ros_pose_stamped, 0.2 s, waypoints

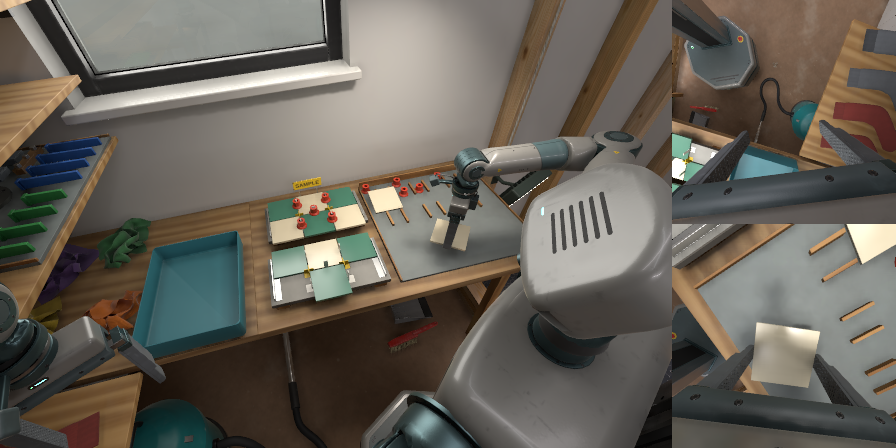R 394 -407 72, 0 0 -100, 41 -91 0, 107. L 435 478 316, 0 0 -100, 0 100 0, 128. Base. Camera 88 289 817, 56 -43 -70, -65 -75 -6
right_pose: {position: {x: 0.3942, y: -0.4075, z: 0.0724}, orientation: {x: -0.978, y: -0.208, z: -0.003, w: 0.001}}
right_gripper: {position: 0.1073}
left_pose: {position: {x: 0.4348, y: 0.4780, z: 0.3156}, orientation: {x: -0.001, y: -1.000, z: -0.001, w: 0.001}}
left_gripper: {position: 0.1280}
base: {forward: 0.0000, left: 0.0000, turn_left: 0.000}

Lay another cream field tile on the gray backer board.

right_pose: {position: {x: 0.4076, y: -0.3690, z: 0.1207}, orientation: {x: -0.972, y: -0.233, z: -0.006, w: 0.003}}
right_gripper: {position: 0.0973}
left_pose: {position: {x: 0.4346, y: 0.4781, z: 0.3156}, orientation: {x: -0.001, y: -1.000, z: 0.000, w: 0.001}}
